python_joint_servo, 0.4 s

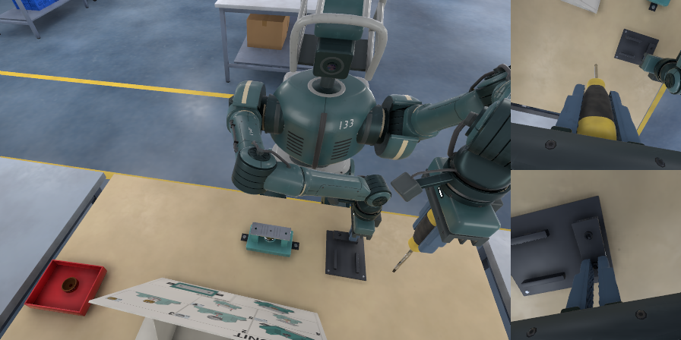R joints 104 -13 -103 97 -79 73 16, 279 138 30, 0 0 -100, -100 0 0, 8. L joints 145 17 -127 61 -38 105 126, 479 159 380, -1 0 -100, -100 -5 1, 29. Torso joints 333. Base. Camera 758 -59 790, -66 -13 -74, -18 98 -1
right.servo_j([1.807, -0.220, -1.799, 1.697, -1.371, 1.275, 0.288])
right.gripper.move(0.008)
left.servo_j([2.529, 0.296, -2.213, 1.057, -0.667, 1.828, 2.195])
left.gripper.move(0.029)
torso.move(0.333)
base.move(0.000, 0.000, 0.000)

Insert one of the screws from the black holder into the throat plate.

right.servo_j([1.840, -0.199, -1.751, 1.706, -1.336, 1.314, 0.252])
right.gripper.move(0.005)
left.servo_j([2.529, 0.295, -2.212, 1.056, -0.667, 1.829, 2.195])
left.gripper.move(0.000)
